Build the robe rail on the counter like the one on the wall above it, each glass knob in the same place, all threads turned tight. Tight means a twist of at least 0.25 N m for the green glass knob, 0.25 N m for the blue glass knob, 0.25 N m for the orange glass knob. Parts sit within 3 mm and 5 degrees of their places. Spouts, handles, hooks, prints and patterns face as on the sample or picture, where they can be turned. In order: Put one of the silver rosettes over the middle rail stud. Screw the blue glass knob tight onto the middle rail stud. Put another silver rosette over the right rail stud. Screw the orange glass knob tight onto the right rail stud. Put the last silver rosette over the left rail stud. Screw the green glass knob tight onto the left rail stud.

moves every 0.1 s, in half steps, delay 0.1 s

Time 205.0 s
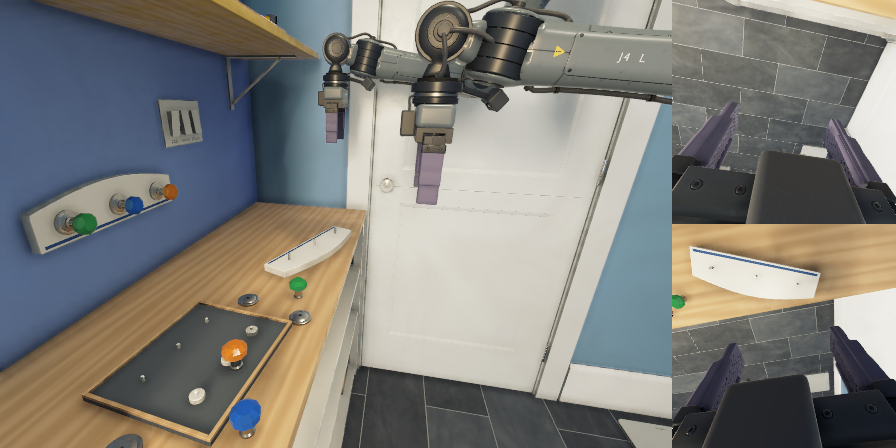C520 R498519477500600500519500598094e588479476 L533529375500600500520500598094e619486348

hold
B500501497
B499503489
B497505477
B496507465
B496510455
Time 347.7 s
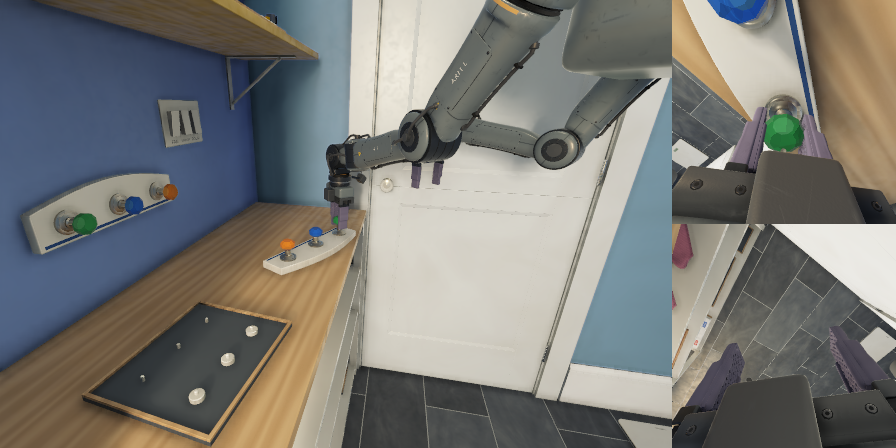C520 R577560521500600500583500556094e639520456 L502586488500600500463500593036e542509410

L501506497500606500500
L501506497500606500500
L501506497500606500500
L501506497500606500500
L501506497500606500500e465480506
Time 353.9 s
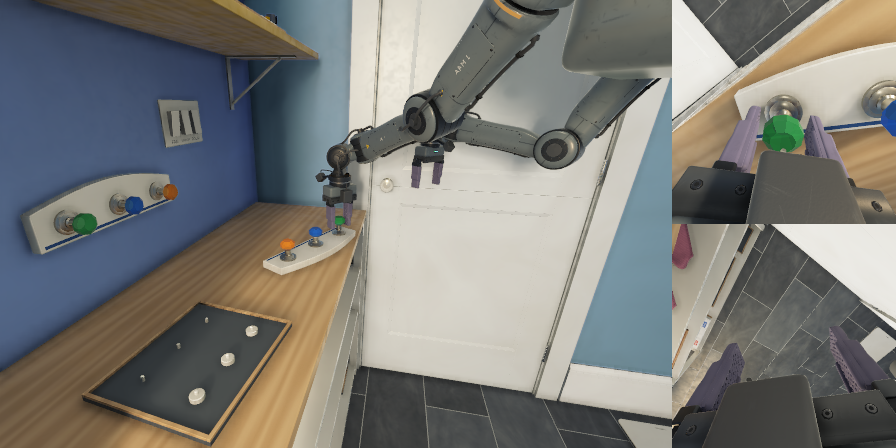C520 R577560521500600500583500556094e639520456 L503586488501600500417501445049e547500422

L500500500
L500500500498502501478
hold
L498500501500500500500
hold
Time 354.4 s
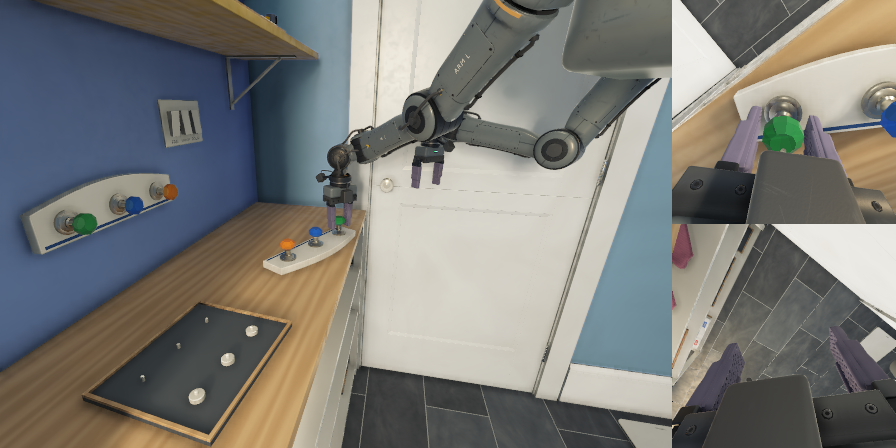C520 R577560521500600500583500556094e639520456 L503587488500600499416500445040e547499423

hold
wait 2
L498500501500544500500
L498502501500590500500e499530470
L500504500502606499500
L501504497502606499500
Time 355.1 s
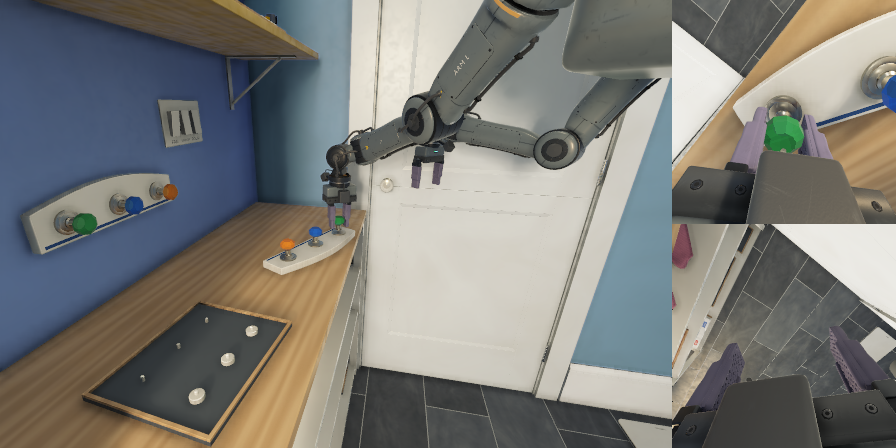C520 R577560521500600500583500556094e639520456 L502587488500600500403500475036e546502420

L503506498500604500500
L503506498500606500500
L503506498500606500500
L502506496500606500500
L502506496499606498500
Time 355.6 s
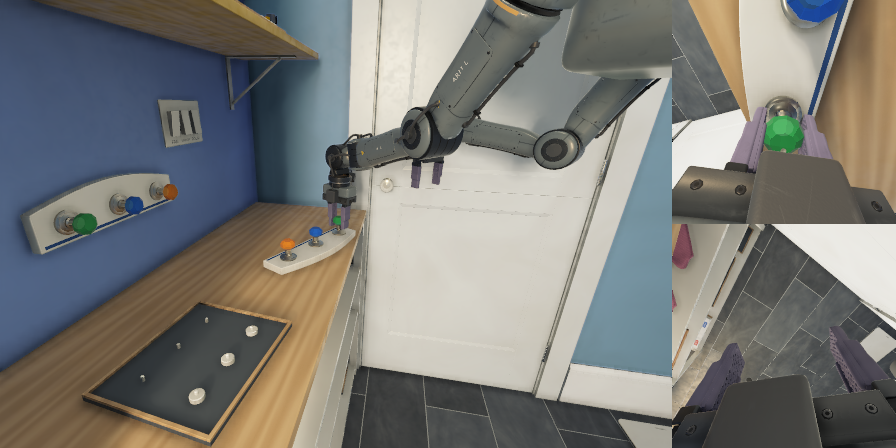C520 R577560521500600500583500556094e639520456 L502587488500600500427500569036e544508412

L502506496500606500500
L502506496500606500500
L502506496500606500500
L502506496500606500500e471492493
L502506495500606500500
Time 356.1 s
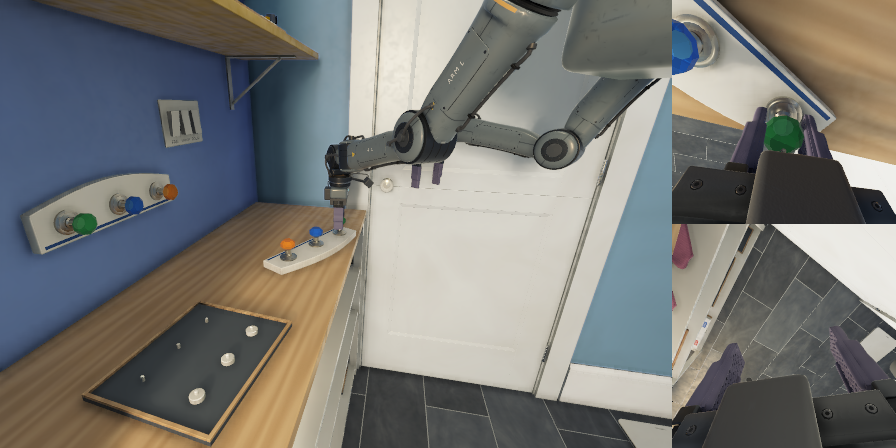C520 R577560521500600500583500556094e639520456 L502587488500600500520500598036e539510408

L500506496500606500500
L500506496498604501500
L500506496498604501500
L500506496500606500500
L500506496500606500500
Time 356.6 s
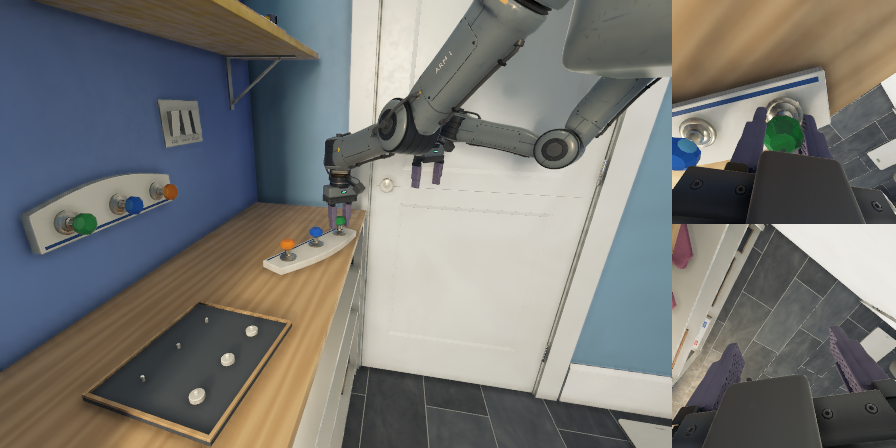C520 R577560521500600500583500556094e640519456 L503587488500600500593500536036e531505409

L500506496498606501500
L500506496500606500500
L498506497500606500500
L498506497500606500500
L498506497500604500500
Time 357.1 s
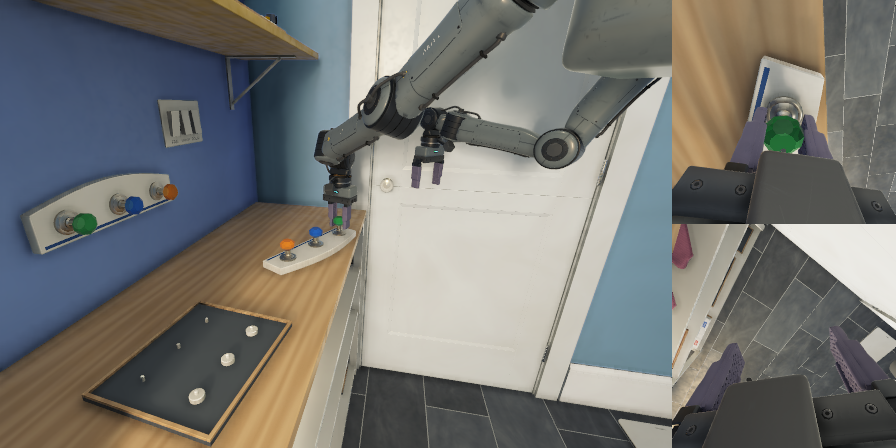C520 R577560521500600500583500556094e640519456 L503587488501600500579500439036e525496414

L498506497501604502500
L498506497501606502500
L498506497500606500500
L499506498500598500500
L499506498501560502500
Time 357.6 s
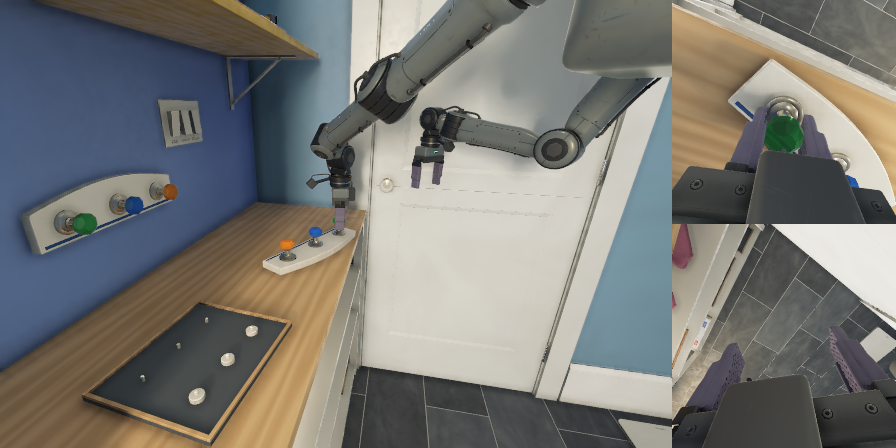C520 R577560521500600500583500556094e640519456 L503587488500600500491500400036e523489420

L499506498500520500500
L499506498500504500500
L501506497
hold
hold
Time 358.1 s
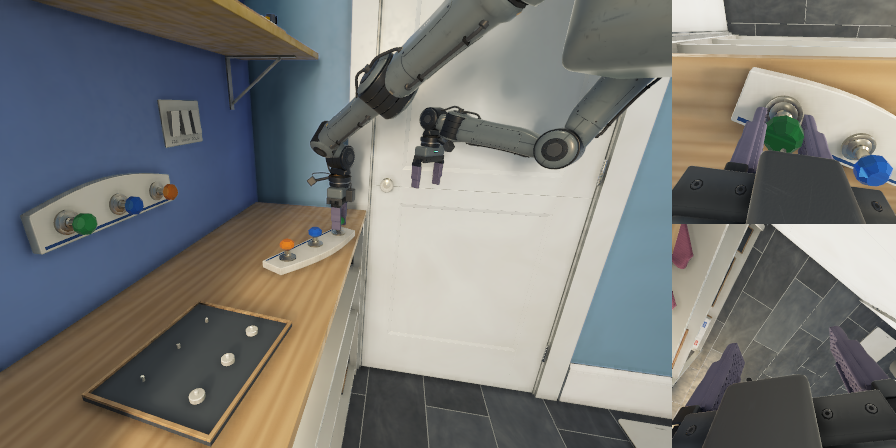C520 R577560521500600500583500556094e640519456 L502587488500600500464500407036e523488421

L501506497500498500513
hold
hold
hold
hold
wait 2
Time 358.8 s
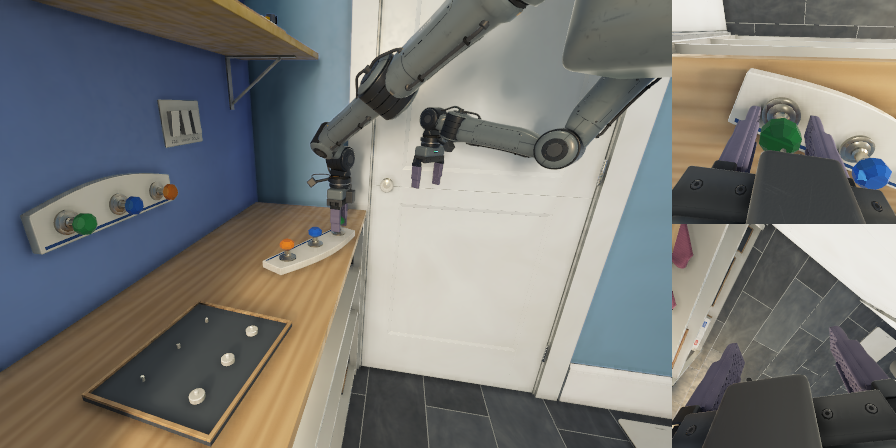C520 R577560521500600500583500556094e639519456 L502588487500600500465500406049e523488421

hold
L500498500500456500500
L501498502500410500500
L500498500500396500500
L500496500500394500500e500530475
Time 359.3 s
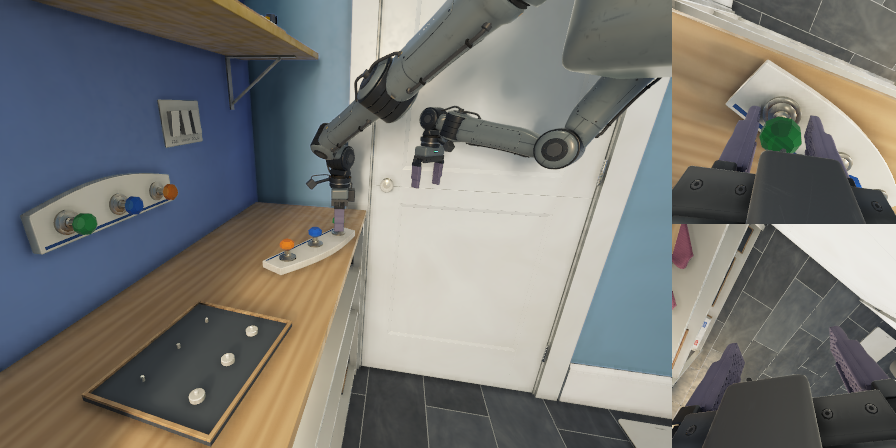C520 R577560521500600500583500556094e639519456 L503587488500600500508500400049e523489419

L500498500500394500500
L499500498500394500500
L500500500500394500500
L500500500500396500500
L501500502500396500500
